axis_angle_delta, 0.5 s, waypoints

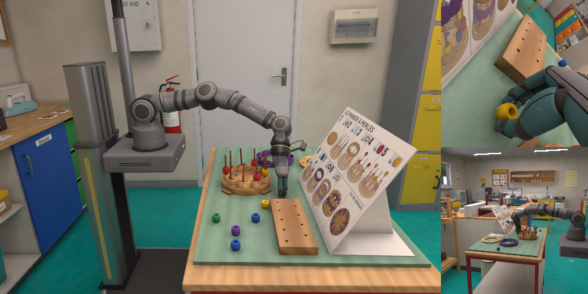R 572 -279 28, -1 0 -100, -17 -99 0, 19, tips 12 21 105, 20 53 106, 6 53 106. Base. Camera 438 -1157 495, -7 94 -33, 100 6 -3

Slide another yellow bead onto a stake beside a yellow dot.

position: 0.0 0.0 2.0; rotation: 0.28 -0.95 0.12 0.5; gripper: 0.4; thumb: 0.1 1.0 -0.2; index: -0.1 -0.5 -0.1; middle: -0.1 -0.1 -0.1
base: 0.0 0.0 0.0
